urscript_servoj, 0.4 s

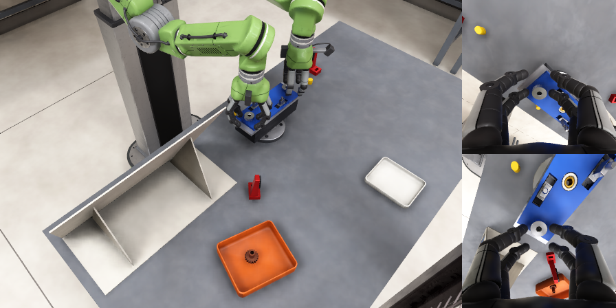R joints -13 13 17 83 120 147 97, 518 -98 120, 0 0 -100, 81 58 0, 34, tips 19 -25 147, 18 25 147, -18 25 147, -18 -25 147. L joints -14 -8 69 38 138 121 -73, 517 90 121, 0 1 -100, 70 -71 0, 35, tips 18 25 147, 18 -25 147, -18 -25 147, -18 25 146. Torso joints 847. Base. Camera 948 -594 828, -43 43 -80, 70 71 1
servoj([-0.2230, 0.2221, 0.2911, 1.4489, 2.1031, 2.5700, 1.7014]) # right
rq_move(186) # right
set_thumb([0.019, -0.025, 0.147]) # right
set_index([0.018, 0.025, 0.147]) # right
set_middle([-0.018, 0.025, 0.147]) # right
set_ring([-0.018, -0.025, 0.147]) # right
servoj([-0.2450, -0.1426, 1.2008, 0.6573, 2.4065, 2.1199, -1.2729]) # left
rq_move(185) # left
set_thumb([0.018, 0.025, 0.147]) # left
set_index([0.018, -0.025, 0.147]) # left
set_middle([-0.018, -0.025, 0.147]) # left
set_ring([-0.018, 0.025, 0.146]) # left
set_torso([0.847])
set_base([0.000, 0.000, 0.0000])

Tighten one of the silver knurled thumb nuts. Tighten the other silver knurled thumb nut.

servoj([-0.2234, 0.2227, 0.2850, 1.4506, 2.1104, 2.5610, 1.7101]) # right
set_middle([-0.018, 0.025, 0.146]) # right
servoj([-0.2457, -0.1428, 1.1968, 0.6584, 2.4088, 2.1148, -1.2709]) # left
set_ring([-0.018, 0.026, 0.147]) # left
set_base([0.000, 0.000, -0.0002])
